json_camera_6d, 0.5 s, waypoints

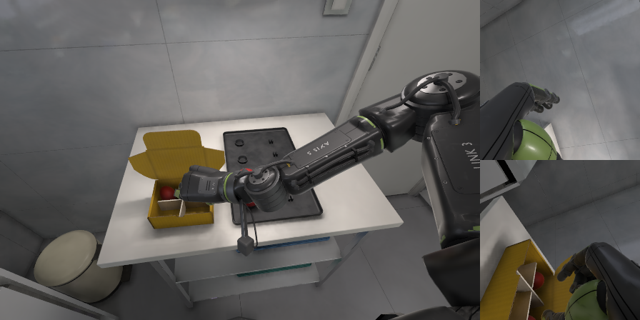R -113 85 529, -31 20 93, -94 -18 -27, 27, tips 15 18 125, 15 75 126, 7 43 74, -10 41 65, -21 39 59. L -509 79 165, 50 -70 51, 80 15 -58, 96, tips 15 12 123, 21 -106 124, 4 -106 125, -13 -107 122, -28 -104 102. Base. Head -13 46. Camera 1376, 0 -69 -72
{"right": {"position": [-0.113, 0.085, 0.529], "rotation": [-0.112, 0.963, -0.244, -0.945, -0.179, -0.274], "gripper": 0.027, "thumb": [0.015, 0.018, 0.125], "index": [0.015, 0.075, 0.126], "middle": [0.007, 0.043, 0.074], "ring": [-0.010, 0.041, 0.065], "little": [-0.021, 0.039, 0.059]}, "left": {"position": [-0.509, 0.079, 0.165], "rotation": [-0.325, -0.700, -0.636, 0.804, 0.150, -0.576], "gripper": 0.096, "thumb": [0.015, 0.012, 0.123], "index": [0.021, -0.106, 0.124], "middle": [0.004, -0.106, 0.125], "ring": [-0.013, -0.107, 0.122], "little": [-0.028, -0.104, 0.102]}, "base": [0.000, 0.000, 0.000], "head": [-0.231, 0.803]}

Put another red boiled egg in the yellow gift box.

{"right": {"position": [-0.071, 0.075, 0.532], "rotation": [-0.460, 0.843, -0.279, -0.849, -0.510, -0.139], "gripper": 0.027, "thumb": [0.015, 0.018, 0.125], "index": [0.015, 0.075, 0.126], "middle": [0.007, 0.043, 0.075], "ring": [-0.010, 0.040, 0.066], "little": [-0.021, 0.039, 0.059]}, "left": {"position": [-0.510, 0.078, 0.165], "rotation": [-0.326, -0.700, -0.636, 0.803, 0.150, -0.576], "gripper": 0.096, "thumb": [0.015, 0.012, 0.123], "index": [0.021, -0.106, 0.124], "middle": [0.004, -0.106, 0.125], "ring": [-0.013, -0.107, 0.122], "little": [-0.028, -0.104, 0.102]}, "base": [0.000, 0.000, 0.000], "head": [-0.230, 0.803]}
